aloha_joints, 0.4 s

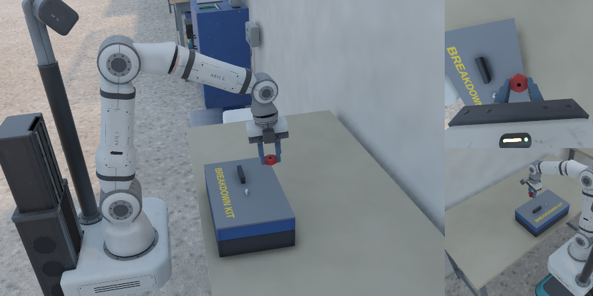R joints -3 5 111 0 59 -81, 499 24 176, 9 1 -100, 99 -10 8, 35. Torso joints 379. Base. Camera 255 -990 813, 9 86 -49, 99 -14 -7
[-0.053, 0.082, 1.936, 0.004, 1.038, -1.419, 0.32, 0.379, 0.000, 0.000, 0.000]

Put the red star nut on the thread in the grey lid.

[0.006, -0.004, 1.994, 0.002, 1.112, -2.029, 0.21, 0.379, 0.000, 0.000, 0.000]
